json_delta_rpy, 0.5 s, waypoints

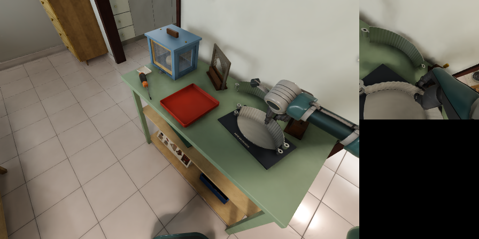R 514 -408 49, 0 4 -100, 49 -87 -4, 0, tips 13 37 124, 23 53 126, 4 52 124, -10 43 56, -22 42 51. Base. Camera 128 -11 564, 63 -5 -77, -8 -100 0

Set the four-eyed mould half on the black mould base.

{"arm": {"position": {"x": 0.0, "y": 0.0, "z": 12.0}, "rotation": {"roll": -0.4, "pitch": 0.0, "yaw": 0.4}, "grip": 0.28, "thumb": {"thumb_x": 1.0, "thumb_y": -14.0, "thumb_z": 0.5}, "index": {"index_x": 0.1, "index_y": 15.9, "index_z": -0.2}, "middle": {"middle_x": 0.1, "middle_y": 17.0, "middle_z": 0.4}, "ring": {"ring_x": 0.0, "ring_y": -1.0, "ring_z": 4.0}, "little": {"little_x": 0.0, "little_y": -1.0, "little_z": 3.0}}}
